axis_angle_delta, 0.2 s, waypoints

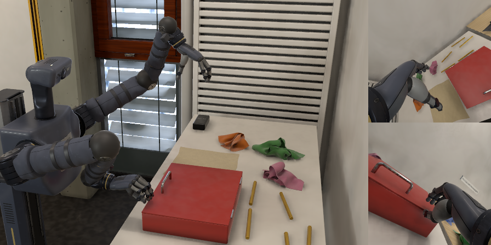R 448 -30 898, 70 0 -71, 71 0 70, 22, tips 15 28 125, 21 66 125, 4 65 125, -12 66 122, -28 68 109. L 542 281 1271, 0 0 -100, -100 0 0, 96, tips 15 12 123, 21 -106 124, 4 -106 125, -13 -107 122, -28 -104 102. Base. Camera 913 -1312 1747, -23 90 -38, 97 25 0

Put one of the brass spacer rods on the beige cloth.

right position: -0.3 0.0 1.0; rotation: 0.02 1.00 0.00 2.9; gripper: 4.0; thumb: 0.0 -0.9 0.0; index: 0.0 0.8 0.0; middle: 0.0 0.9 0.0; ring: 0.0 0.9 0.0; little: 0.0 0.9 0.0
left position: 0.0 0.0 0.0
base: 0.0 0.0 0.0
